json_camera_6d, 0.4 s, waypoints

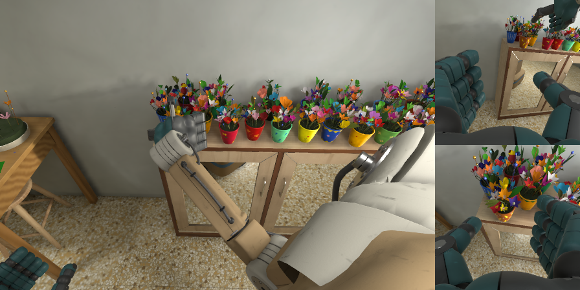R -127 -52 788, -9 -25 96, 99 -8 7, 93, tips 0 -61 180, 43 58 184, 14 58 184, -14 58 184, -43 58 184. L -416 303 578, 24 -66 72, 96 5 -27, 91, tips 0 60 180, 43 -57 184, 14 -57 184, -14 -57 184, -43 -57 184. Camera 1554, 0 -72 -70
{"right": {"position": [-0.127, -0.052, 0.788], "rotation": [-0.063, -0.965, -0.254, 0.994, -0.084, 0.074], "gripper": 0.093, "thumb": [0.000, -0.061, 0.180], "index": [0.043, 0.058, 0.184], "middle": [0.014, 0.058, 0.184], "ring": [-0.014, 0.058, 0.184], "little": [-0.043, 0.058, 0.184]}, "left": {"position": [-0.416, 0.303, 0.578], "rotation": [-0.145, -0.752, -0.642, 0.961, 0.048, -0.274], "gripper": 0.091, "thumb": [0.000, 0.060, 0.180], "index": [0.043, -0.057, 0.184], "middle": [0.014, -0.057, 0.184], "ring": [-0.014, -0.057, 0.184], "little": [-0.043, -0.057, 0.184]}}

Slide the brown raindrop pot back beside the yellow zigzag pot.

{"done": true}
